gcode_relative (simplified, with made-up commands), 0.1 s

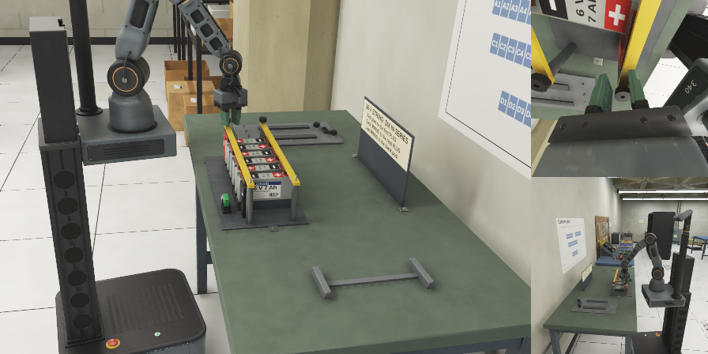R 355 -108 143, 0 0 -100, -98 -22 0, 28. Base. Camera -164 -1719 739, 34 84 -42, 93 -36 4

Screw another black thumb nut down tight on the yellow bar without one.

G91 G1 X-0.3 Y10.1 Z0.0
M100 (base) -0.1 0.0 0.0
